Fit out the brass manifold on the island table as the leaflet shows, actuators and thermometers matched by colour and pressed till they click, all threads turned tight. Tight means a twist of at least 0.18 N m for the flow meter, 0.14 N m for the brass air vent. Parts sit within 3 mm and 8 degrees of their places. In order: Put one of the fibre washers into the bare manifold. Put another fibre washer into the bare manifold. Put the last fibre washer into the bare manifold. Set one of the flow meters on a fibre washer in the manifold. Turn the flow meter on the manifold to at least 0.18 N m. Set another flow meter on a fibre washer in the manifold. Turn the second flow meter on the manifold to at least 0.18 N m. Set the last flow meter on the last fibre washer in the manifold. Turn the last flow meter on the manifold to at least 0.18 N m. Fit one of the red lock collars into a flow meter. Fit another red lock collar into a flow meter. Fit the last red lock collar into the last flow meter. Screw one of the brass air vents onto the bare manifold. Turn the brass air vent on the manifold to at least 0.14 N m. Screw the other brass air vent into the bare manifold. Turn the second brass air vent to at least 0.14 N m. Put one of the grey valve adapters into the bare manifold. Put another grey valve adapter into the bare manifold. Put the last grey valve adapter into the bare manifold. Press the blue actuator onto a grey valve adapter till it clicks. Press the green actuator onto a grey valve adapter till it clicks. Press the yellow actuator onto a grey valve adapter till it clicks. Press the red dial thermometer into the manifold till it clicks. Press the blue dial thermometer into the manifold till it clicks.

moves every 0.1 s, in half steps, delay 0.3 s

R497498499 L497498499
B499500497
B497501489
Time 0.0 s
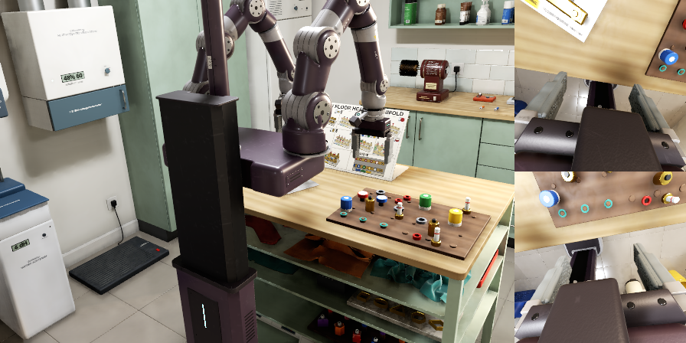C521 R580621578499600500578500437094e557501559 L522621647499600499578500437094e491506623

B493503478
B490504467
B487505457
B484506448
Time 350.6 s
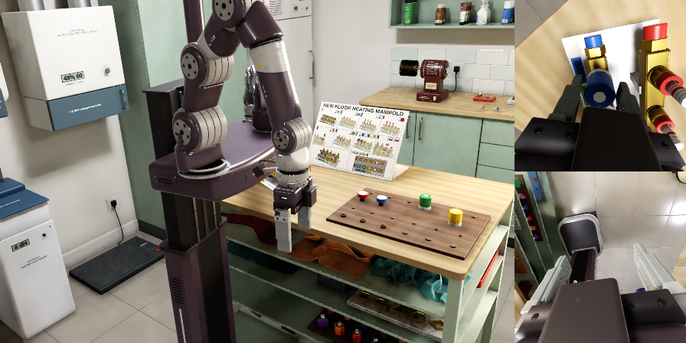C521 R511621465500600500451500413094e490500483 L487660736499600507599500512052e496568671

L553430437497516499500
L563448423497516499500
L570468416497518499500
L574480414497518499500
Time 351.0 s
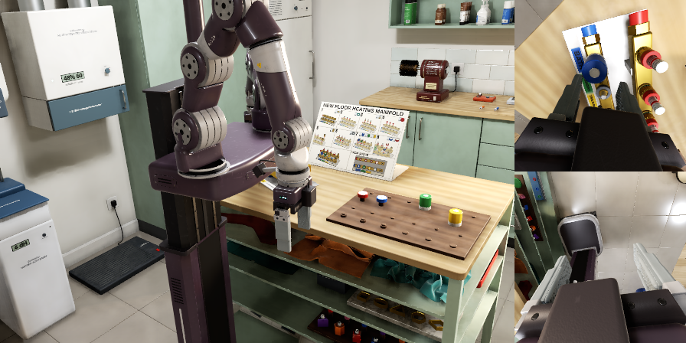C521 R511621465500600500451500413094e491500483 L494645728500600507600500503055e500546668

L574488414497518499500
L576490413497520499500
L578494414497522499500
L580496417497522499500
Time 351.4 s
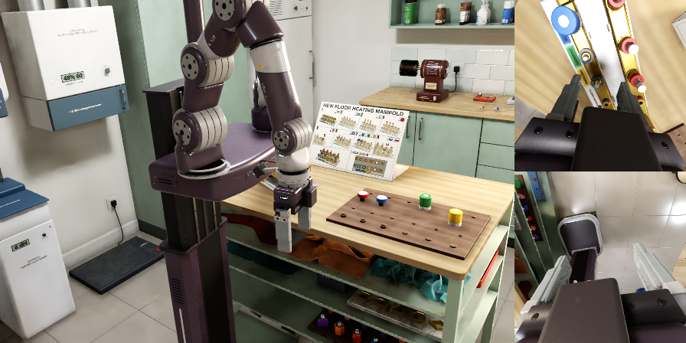C521 R512621465499600500451500413094e490500483 L508640712500600507600500492055e508531660

L581500419497522499500
L583502421497522499500
L585504424496524500500
L586508426496524500500
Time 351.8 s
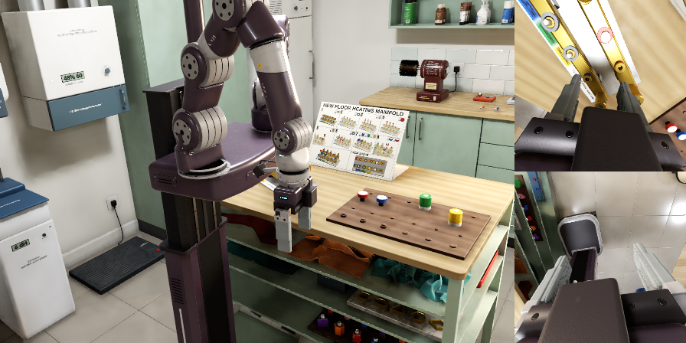C521 R512621465499600500451500413094e490500483 L524639695501600506597501477055e518523652

L587510427496524498500
L589510428496524498500
L589512431499524498500
L589514431499524498500
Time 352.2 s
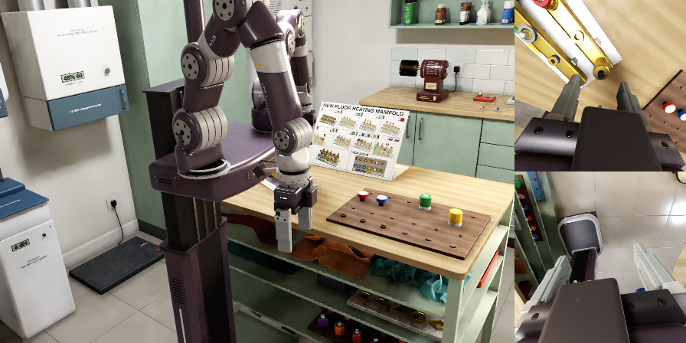C521 R512621465499600500451500413094e490500483 L542641679500600504592501460055e531522646

L592514431497524499500
L590514432497524499500
L590514432497524499500
L590514432499524498500
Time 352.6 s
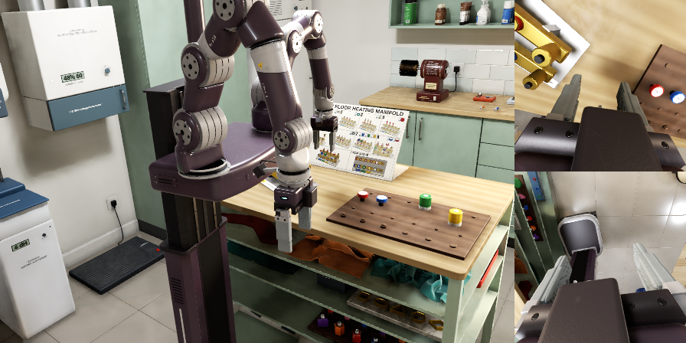C521 R512621465499600500451500413094e490500483 L562643665501600503583501445055e544523638

L590514432499524498500
L590514432496524498500
L590514432496522498500
L590514432499522498500
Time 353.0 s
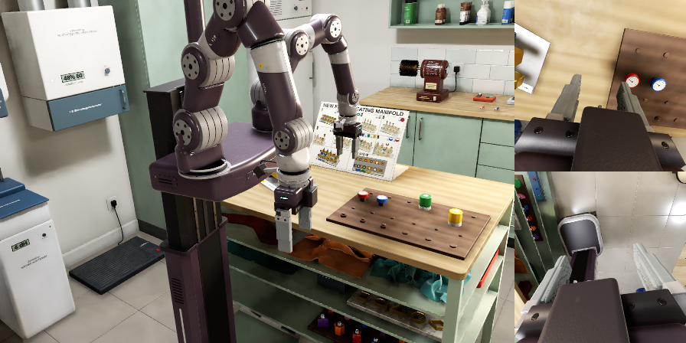C521 R512621465499600500451500413094e490500483 L581647651500600503572501431055e557528629

L587514432499522498500
L587514432497522499500
L590514432497520499500
L588514433499518498500
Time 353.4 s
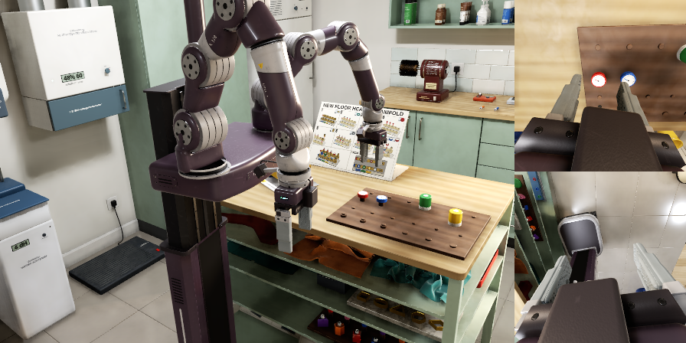C521 R512621465499600500451500413094e490500483 L603651635500600501558501419055e568534619

L586518435499518498500
L585524436499516498500
L578542440499516498500
L567556449499514498500
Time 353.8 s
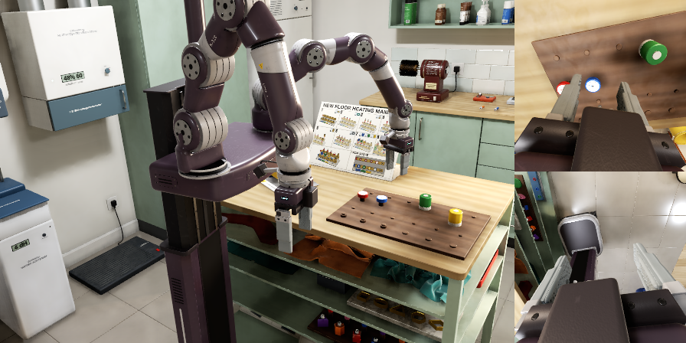C521 R512621465499600500451500413094e490500483 L620654623500600501548501412055e577545610

L543558466499510498500
L518550484499508498500
L504530495
hold
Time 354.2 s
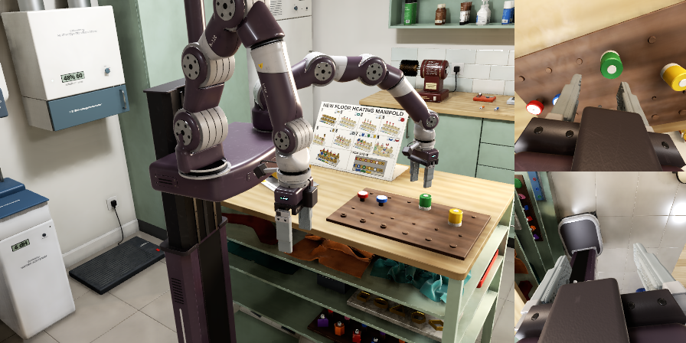C521 R512621465499600500451500413094e490500484 L636665611499600500538501407055e584563603

L499498498501500497500
hold
hold
L498506501
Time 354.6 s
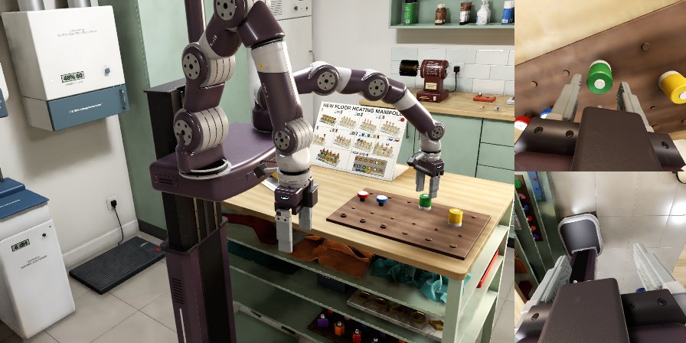C521 R512621465499600500451500413094e490500484 L637669610499600500536500407055e584567603

L498514501
L497522499
L499524498
L497522499
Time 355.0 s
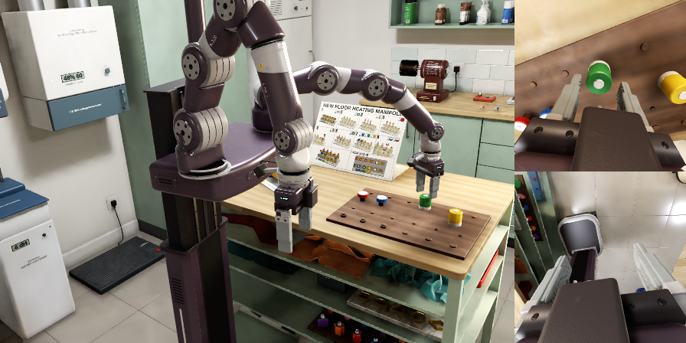C521 R512621465499600500451500413094e490500483 L637670610500600500536500407055e584569603

L497518499
L497514499
L499506498
L497502499
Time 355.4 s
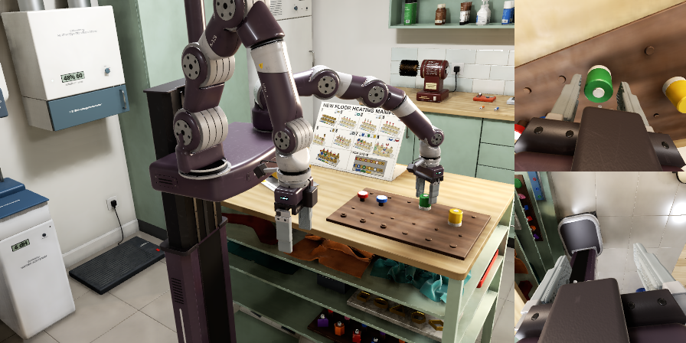C521 R512621465499600500451500413094e490500484 L637676610499600500536500407055e584575603

hold
hold
L497496499500500500460
L497496499500500500460
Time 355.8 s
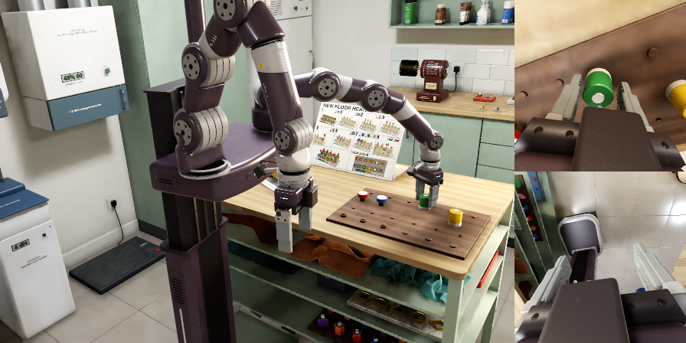C521 R512621465499600500451500413094e490500484 L637678610500600500536500407055e584576603

L497498499500500500460
L497498499499500498490
L497498499499500498490
L497498499500500500490
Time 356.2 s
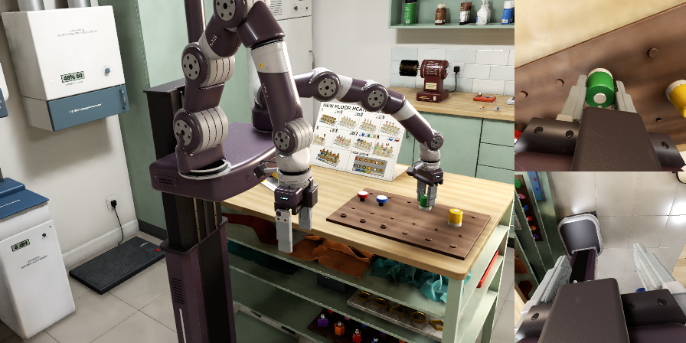C521 R512621465499600500451500413094e490500484 L637678610500600500536500407039e584576603

hold
hold
hold
hold
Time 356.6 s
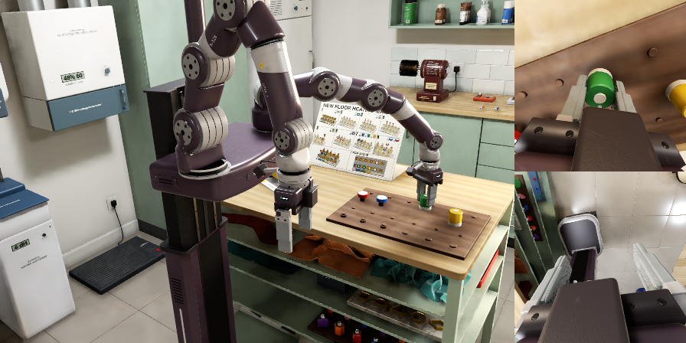C521 R512621465499600500451500413094e490500484 L637678610500600500536500407039e584576603

hold
hold
L496498500
hold
L496498500
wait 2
L492480505
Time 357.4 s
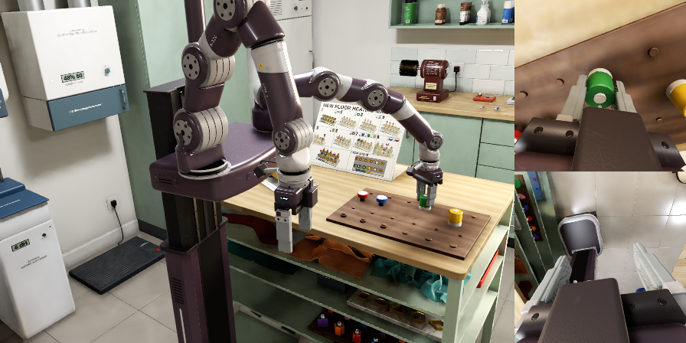C521 R512621465499600500451500413094e490500483 L637678610500600500536500407039e584576603

L480462513500496500500
L458450531500492500500
L435450550500488500500
L421452558501486502500
L416458562501484502500
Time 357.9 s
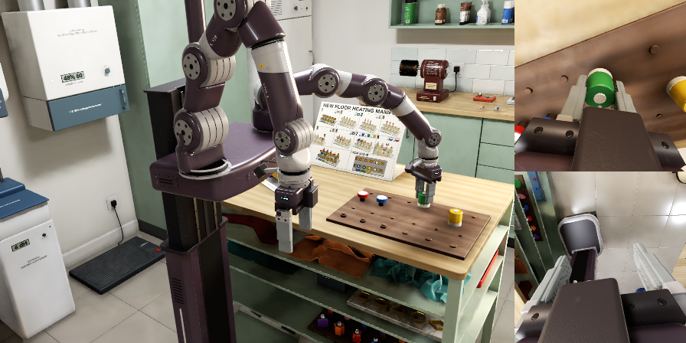C521 R512621465499600500451500413094e490500484 L633672613501600500539500408039e583565605

L417462563499482503500
L419462562499480503500
L417462563501478502500
L417462563501478502500
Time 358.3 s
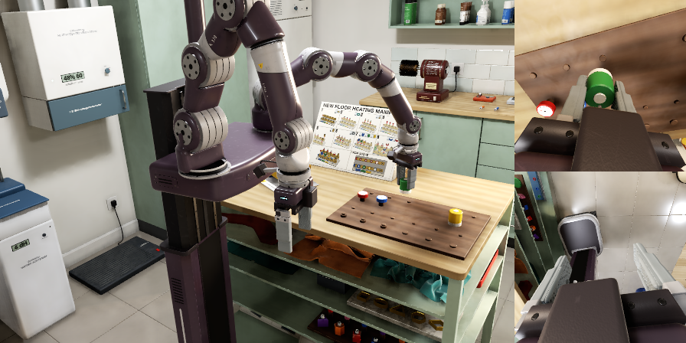C521 R512621465499600500451500413094e490500483 L618664625501600500547499412039e576549615

L415464564501478502500
L414464563501478502500
L416462562501478502500
L417462563501476502500
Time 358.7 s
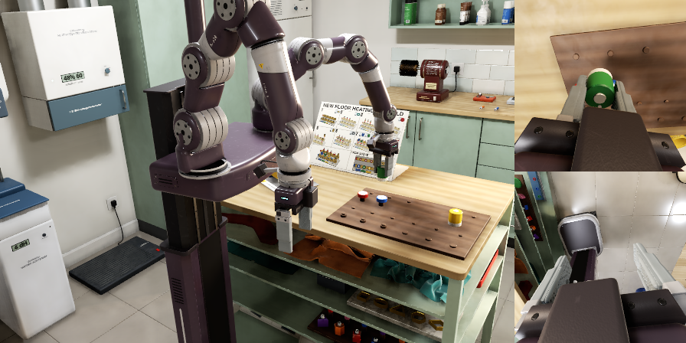C521 R512621465499600500451500413094e490500483 L599655640501600500562499422039e567537624

L415464564499476503500
L415464564499476503500
L415462564501474502500
L417462563501474502500
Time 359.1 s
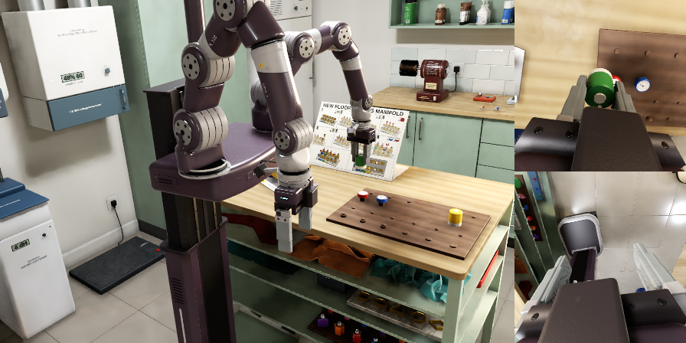C521 R512621465499600501451500413094e491500483 L581648653501600500575499434039e555529633

L417464563501474502500
L415466564501476502500
L412470564501476502500
L414474565501474502500
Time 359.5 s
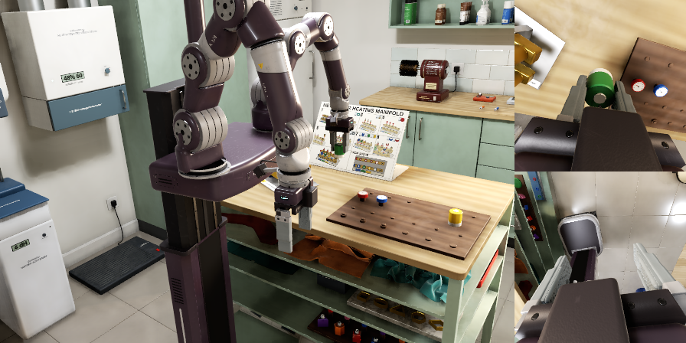C521 R512621465499600500451500413094e491500483 L566641665501600500585499447039e542523639

L412480567501474502500
L412484567501476502500
L412490567501478502500
L412496567501478502500
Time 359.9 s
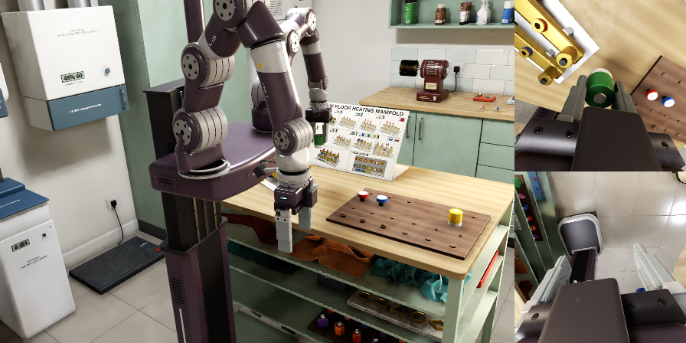C521 R512621465499600500451500413094e491500483 L548636679501600500593499464039e529520645

L412506567501476502500
L412512567501478502500
L414518565501480502500
L414526563501480502500
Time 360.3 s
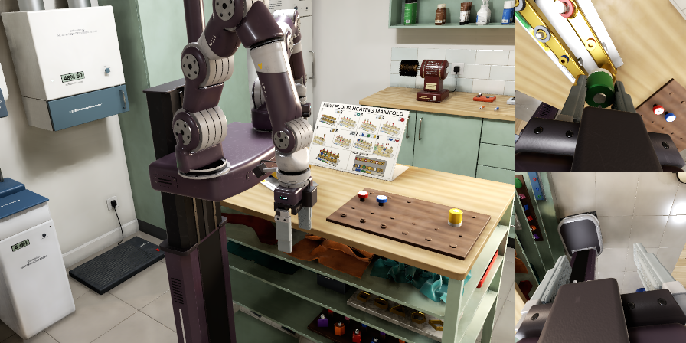C521 R512621465499600501451500413094e490500483 L530635693501600499598499480039e518523652

L416532562503480501500
L419536562504482502500
L423544557502484503500
L432552549501486502500
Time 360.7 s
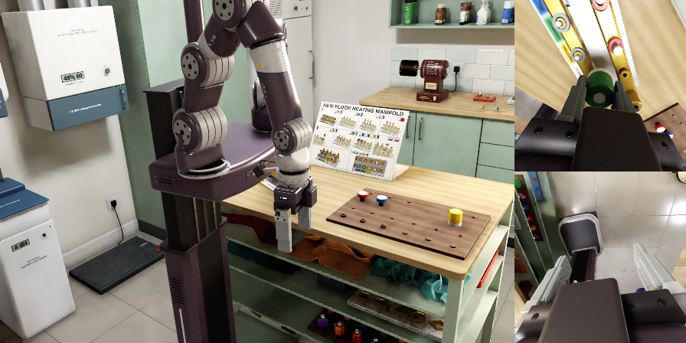C521 R512621465500600501451500413094e490500483 L512640707501600499600499495039e508533661

L453552534503490501500
L476544518503494501500
L492524505
hold
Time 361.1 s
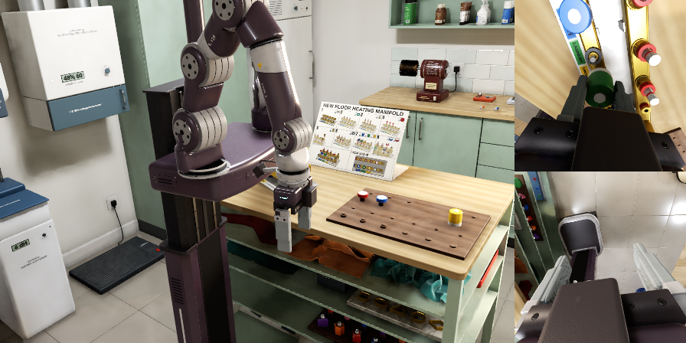C521 R511621465500600500451500413094e490500483 L496652719500600499600500507039e500548668

hold
hold
hold
hold
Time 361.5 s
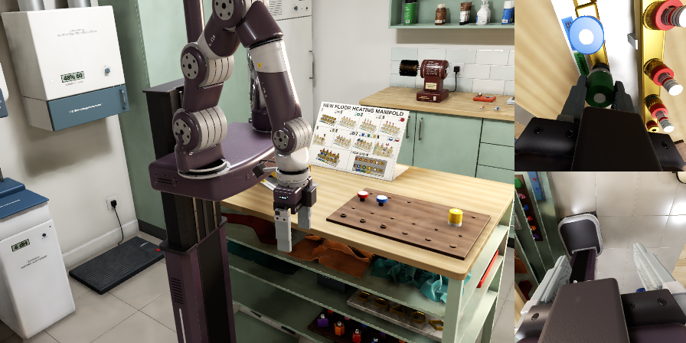C521 R512621465500600500451500413094e490500483 L495655720500600500600500508039e500552668

hold
L502498496
hold
L501496497
hold
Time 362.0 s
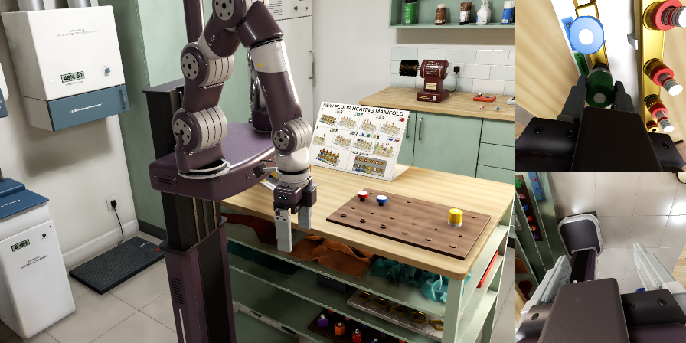C521 R512621465500600500451500413094e490500483 L495655720500600500600500508039e500552668

hold
L500500500
L500504500
L502504499
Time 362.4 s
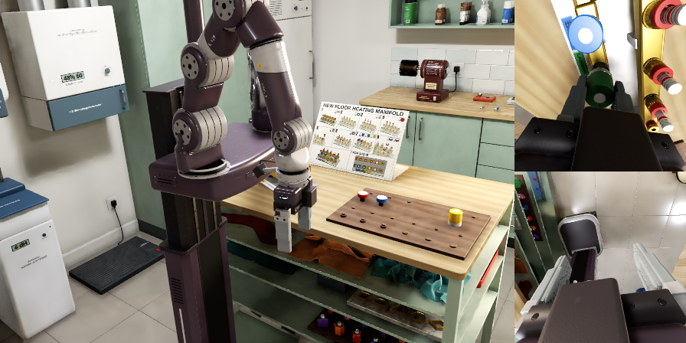C521 R512621465500600500451500413094e490500483 L495655720500600500600500508039e500552668

L501504497
L501504497
L499504498
L499502498
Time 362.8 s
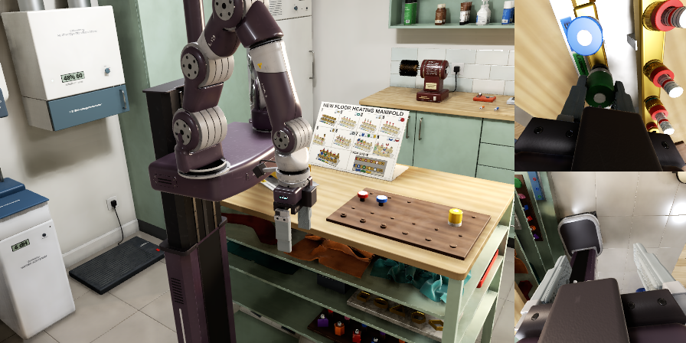C521 R512621465500600500451500413094e490500483 L495657720500600499600500508039e500553669

L501504497
L501506497
L500510500
L500508500
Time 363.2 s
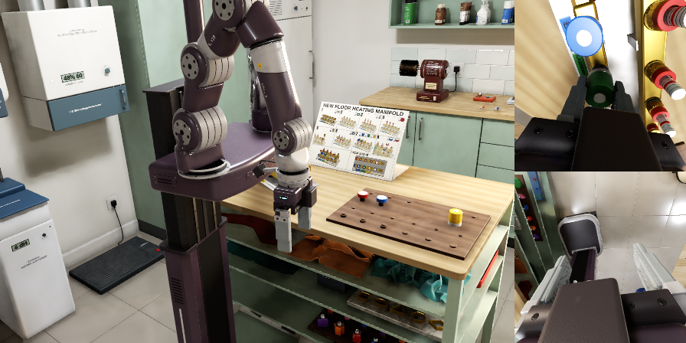C521 R512621465500600500451500413094e491500483 L495657720500600499600500508039e500554669

L499506498
L499506498
L499508498
L500506500
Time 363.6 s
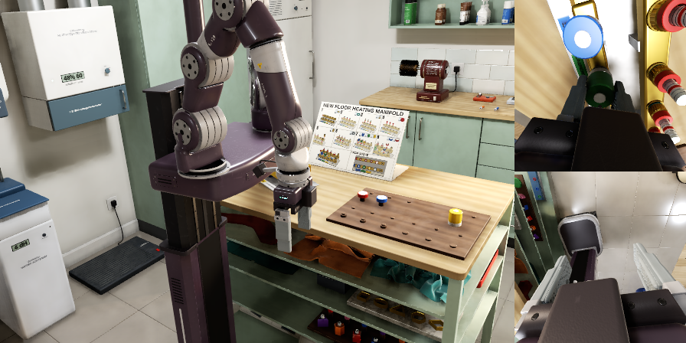C521 R512621465500600500451500413094e490500483 L495660720500600499600500508039e500556669

hold
hold
hold
L500506500
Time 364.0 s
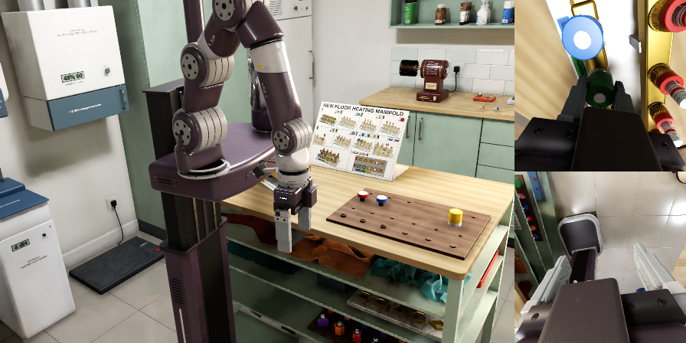C521 R512621465500600500451500413094e491500483 L495661720500600499600500508039e500557669

L500510500
L500514500
L500518500
L500520500
L500518500
L500512500
L500504500
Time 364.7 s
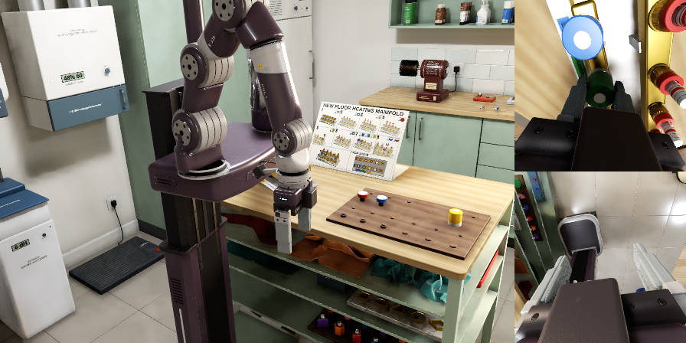C521 R512622464500600501451500413094e491500483 L495661720500600500600500508039e500558669

L500500500
L500496500
L500494500
hold
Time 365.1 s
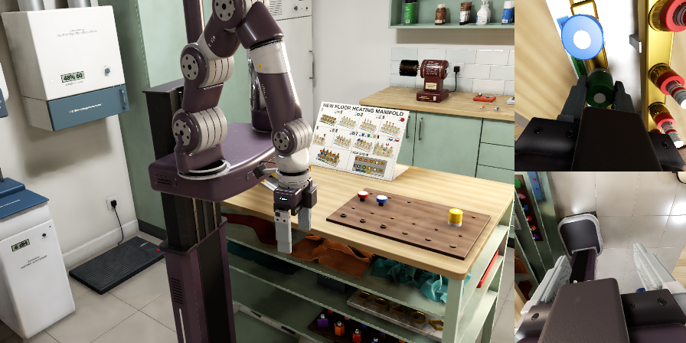C521 R512621465500600500451500413094e490500483 L495661720500600499600500508039e500557669

hold
L500496500500500500513
hold
hold
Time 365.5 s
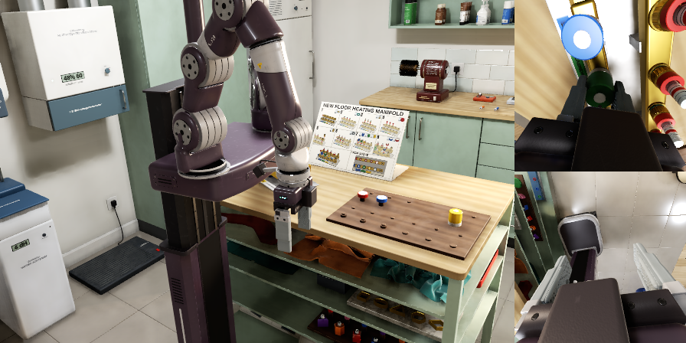C521 R512621465500600500451500413094e490500483 L495661720500600499600500508039e500556669

hold
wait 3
L500498496
hold
hold
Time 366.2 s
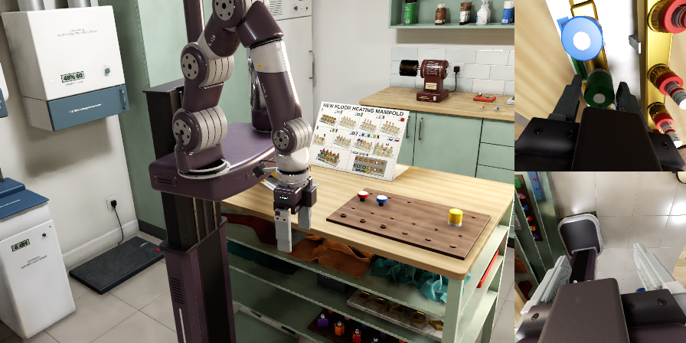C521 R512621465500600500451500413094e490500483 L495661720500600499600500508052e500556669

hold
L503476493503502501500
L508456483503506501500
L523446457500510500500
L538446432500514500500
L547458417500518500500
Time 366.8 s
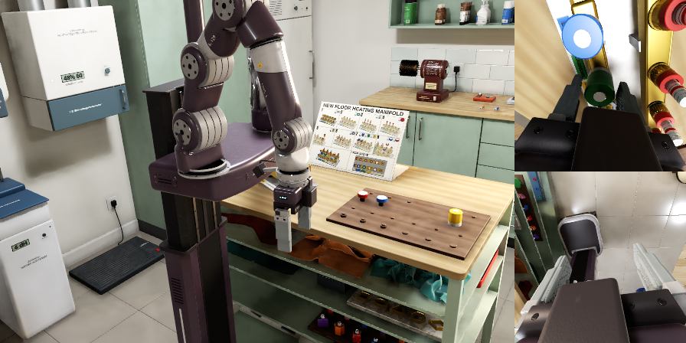C521 R512621465500600500451500413094e490500483 L496657720500600501600500507052e500551668

L553474408500520500503
L556484404500522500500
L556490404500522500500
L556492404499522498500
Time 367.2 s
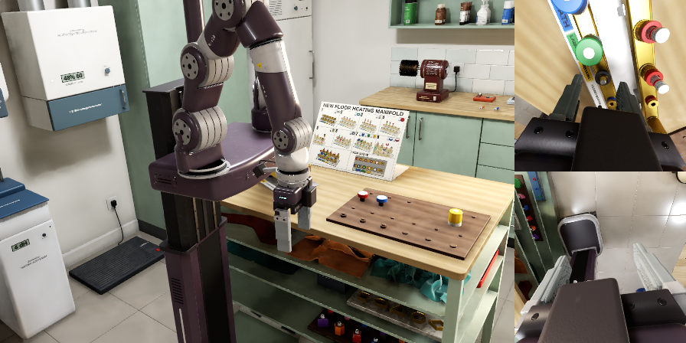C521 R512621465500600500451500413094e491500483 L504648705500600502600500496053e506534660

L559494405499524498500
L562496407499526498500
L567498411499526498500
L571500414502526499500
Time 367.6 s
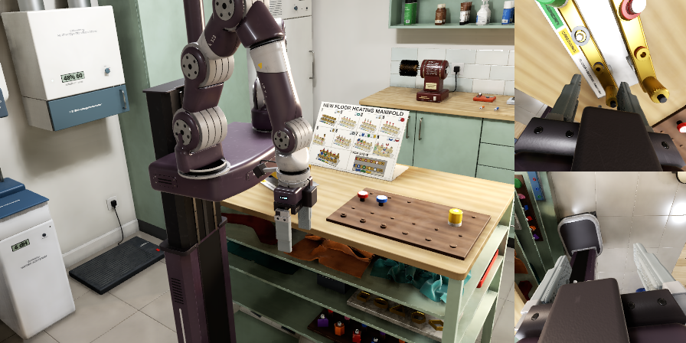C521 R512621465499600500451500413094e490500483 L516646685500600503598500480055e514525651

L573502417502526499500
L577504419501526497500
L581508422501528497500
L582510423499528498500
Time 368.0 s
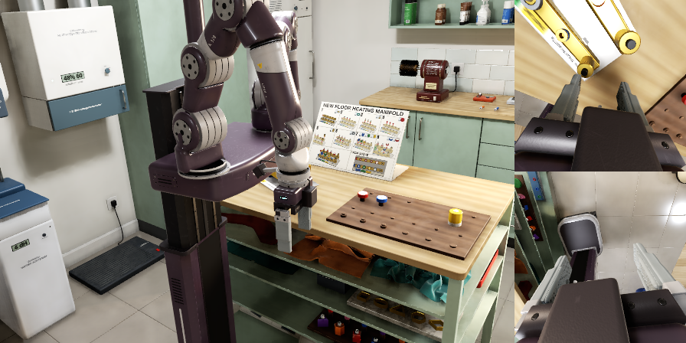C521 R512621465499600500451500413094e490500483 L532646665501600505591501459055e525521643

Re499500498 L587510427499528498500e558512443
L591510430502528499500e554514436
Re498502501 L591512430502530499500e554518436
L592512431502530496500
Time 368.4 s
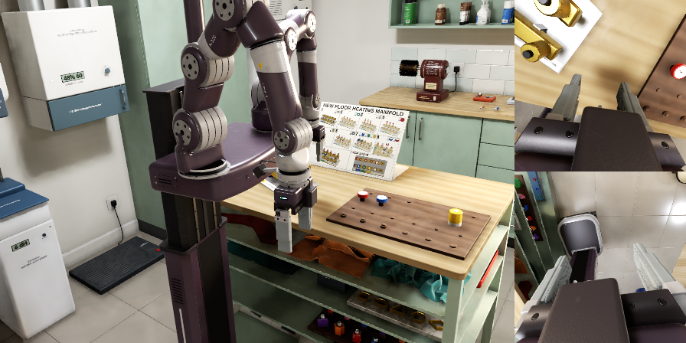C521 R512621465500600500451500413094e490500483 L549648649503600505581500441055e538522635

L592514431501530494500
L590516432500528496500
L589518431499528498500
L589518431501528497500
